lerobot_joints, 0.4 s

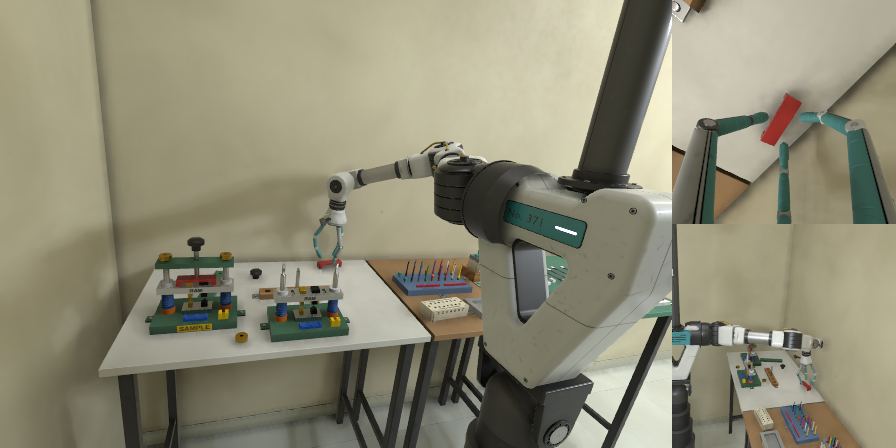R joints 80 125 -102 82 -86 64 -144, 101 -797 44, 0 -14 -99, 20 -97 14, 54, tips 0 -34 200, 28 17 199, -28 16 200. Torso joints 358. Base. Camera 445 305 515, -30 -91 -28, -96 28 10
{"j1.pos": 80.2, "j2.pos": 124.5, "j3.pos": -101.5, "j4.pos": 81.8, "j5.pos": -86.4, "j6.pos": 64.2, "j7.pos": -144.0, "grip.pos": 31, "thumb_x.pos": 0.0, "thumb_y.pos": -33.8, "thumb_z.pos": 200.0, "index_x.pos": 28.2, "index_y.pos": 16.8, "index_z.pos": 199.4, "middle_x.pos": -28.4, "middle_y.pos": 16.5, "middle_z.pos": 199.6, "t1.pos": 358.3, "forward.pos": 0.0, "left.pos": 0.0, "turn_left.pos": 0.0}

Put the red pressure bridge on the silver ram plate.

{"j1.pos": 80.9, "j2.pos": 123.5, "j3.pos": -104.5, "j4.pos": 80.9, "j5.pos": -86.2, "j6.pos": 61.8, "j7.pos": -143.9, "grip.pos": 31, "thumb_x.pos": 0.0, "thumb_y.pos": -34.2, "thumb_z.pos": 200.0, "index_x.pos": 28.2, "index_y.pos": 16.9, "index_z.pos": 199.3, "middle_x.pos": -28.5, "middle_y.pos": 16.4, "middle_z.pos": 199.6, "t1.pos": 358.3, "forward.pos": 0.1, "left.pos": 0.1, "turn_left.pos": 0.0}
